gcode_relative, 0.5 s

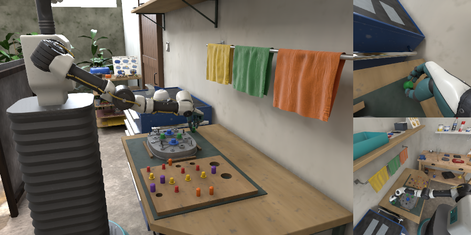R 661 -15 36, 5 5 -100, 75 66 7, 24, tips 15 27 125, 24 66 126, 6 67 125, -9 40 66, -22 39 59. Base. Camera 234 -1315 535, 24 92 -31, 97 -25 -2

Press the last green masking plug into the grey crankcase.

G91 G1 X0.0 Y0.1 Z-1.7 A0.0 B0.0 C0.0 S0.0
M100 (thumb) 0.1 3.1 -0.4
M100 (index) -0.4 -3.4 -0.3
M100 (middle) 0.0 -5.2 -0.4
